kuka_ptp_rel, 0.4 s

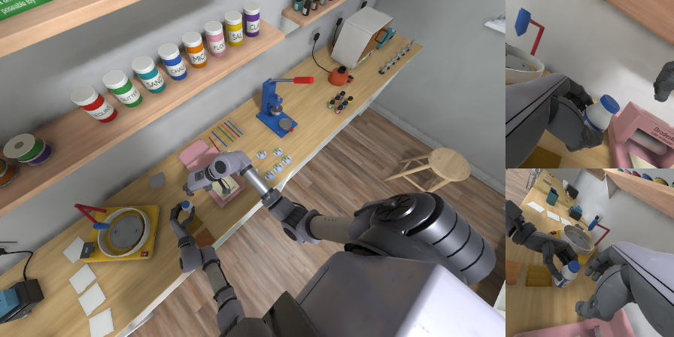R joints 11 -6 90 -145 76 119, 492 -6 994, 10 17 -98, 49 85 20, 46, tips 15 16 124, 23 78 126, 5 77 125, -11 40 66, -27 38 60. L joints -5 -10 65 -47 23 102, 508 87 902, 54 -77 -34, -84 -52 -15, 37, tips 15 -19 124, 23 -72 125, 5 -71 125, -13 -68 122, -36 -85 109. Torso joints 682. Base. Camera 202 -40 1691, 28 -26 -92, -68 -73 0

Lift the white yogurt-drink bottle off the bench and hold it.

R: PTP_REL {A1 2.21, A2 -0.69, A3 -3.89, A4 -0.50, A5 -1.54, A6 -0.76}
R: GRIP(45.7)
L: PTP_REL {A1 2.55, A2 0.16, A3 -1.35, A4 -19.81, A5 4.19, A6 15.14}
L: GRIP(22.5)
